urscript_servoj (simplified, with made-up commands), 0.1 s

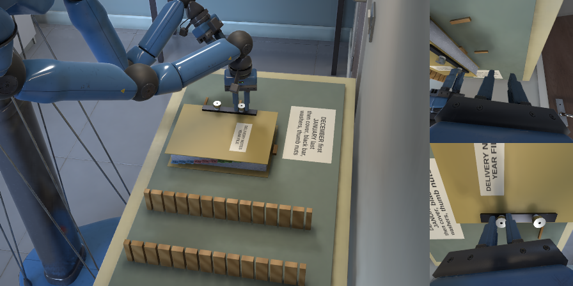R joints -46 56 38 0 -94 -54, 520 248 99, 0 0 -100, -98 -18 0, 22. L joints 53 7 120 40 -108 -53, 429 454 148, 61 -22 -77, 33 94 0, 31. Torso joints 668. Base. Camera 792 -1097 1214, -19 71 -68, 98 21 -6
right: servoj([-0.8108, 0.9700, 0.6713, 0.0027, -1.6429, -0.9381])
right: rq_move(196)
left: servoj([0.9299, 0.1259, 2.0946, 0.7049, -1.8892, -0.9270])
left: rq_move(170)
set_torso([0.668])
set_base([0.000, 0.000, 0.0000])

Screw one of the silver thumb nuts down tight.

right: servoj([-0.8096, 0.9784, 0.6526, 0.0033, -1.6320, -0.4595])
right: rq_move(255)
left: servoj([0.9286, 0.1273, 2.0912, 0.7036, -1.8879, -0.9271])
set_base([0.000, 0.000, -0.0001])
